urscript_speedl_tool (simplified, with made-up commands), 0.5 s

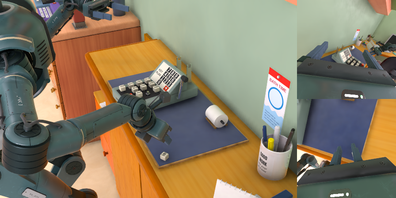R 12 700 862, 37 83 42, 75 0 -66, 30. L -136 485 1342, 87 7 -48, -48 -7 -88, 110. Base. Camera 1524, -2 55 84, 100 4 0

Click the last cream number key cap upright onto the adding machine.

right: speedl(in_tool([-0.043, 0.039, 0.000, 0.07, 0.24, -0.10]), a=5)
right: rq_move(185)
left: speedl(in_tool([0.000, 0.000, 0.000, 0.00, 0.00, 0.00]), a=5)
left: rq_move(0)
set_base([0.000, 0.000, 0.000])
